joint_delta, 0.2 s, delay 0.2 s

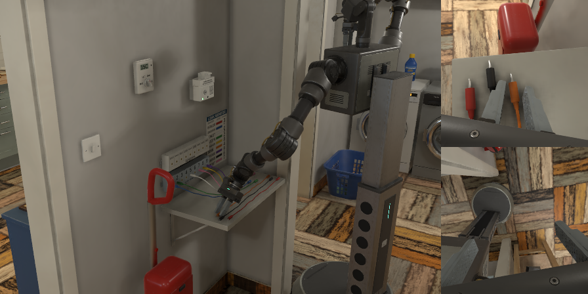R joints -8 142 63 134 -65 64 165, 280 -251 666, 0 0 -100, 34 -94 0, 110. L joints -14 52 -21 85 -14 -68 131, 286 650 16, 4 64 -77, 100 -8 -1, 25. Torso joints 930. Base. Camera -1035 1894 966, 69 -65 -34, -69 -73 0

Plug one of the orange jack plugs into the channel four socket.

R500501501500500501501500 L501500498499502501500476 B500500500
